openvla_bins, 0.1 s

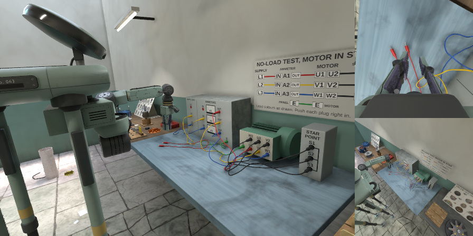R -62 60 1217, 0 96 29, 60 -23 77, 26. Base. Camera 437, -8 -97 -23

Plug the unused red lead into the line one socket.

124 132 126 125 113 124 56 128 128 128
